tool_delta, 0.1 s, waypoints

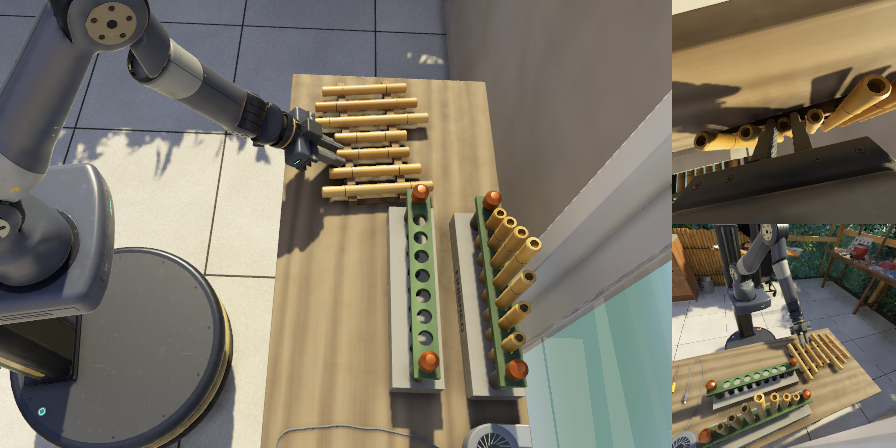R 28 881 599, 76 64 7, -8 -1 100, 21. Base. Camera 903, 3 89 45, 100 -3 0

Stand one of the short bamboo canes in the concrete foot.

R500500500500500500479 B500499500
